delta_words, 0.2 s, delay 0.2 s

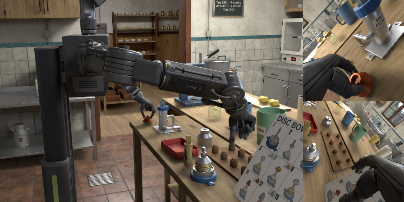R 258 344 944, 0 100 0, 62 0 78, 65, tips 13 0 105, 20 78 106, 5 78 105, -8 34 55, -18 32 50. L -32 502 1778, 0 100 0, -99 0 -10, 25, tips 13 -21 104, 19 -58 105, 5 -58 105, -8 -34 52, -17 -33 46. Base. Camera 546, 0 23 97, 100 2 0

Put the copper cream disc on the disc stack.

R right 0 open 1t500500500i500500500m500500500r500500500l501500500 L right 14 up 90 near 24 cw 6 close 15t501486496i499507498m500507498r500500498l500500498 B500500500
